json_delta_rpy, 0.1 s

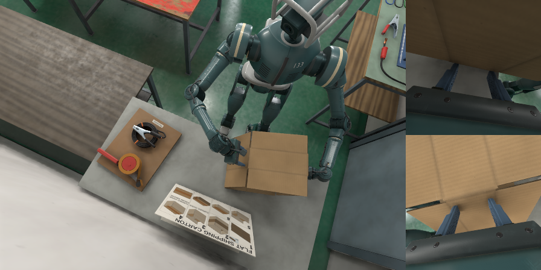R 530 -41 155, -7 68 -73, 99 10 0, 60. L 508 172 57, 9 -93 -36, -100 -10 1, 60. Base. Camera 803 -198 1162, -31 -6 -95, -28 96 3

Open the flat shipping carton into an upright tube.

{"right": {"position": {"x": 0.7, "y": -7.0, "z": 2.5}}, "left": {"position": {"x": 0.3, "y": 3.0, "z": -9.6}, "rotation": {"roll": 3.7, "pitch": 0.5, "yaw": 0.2}}}
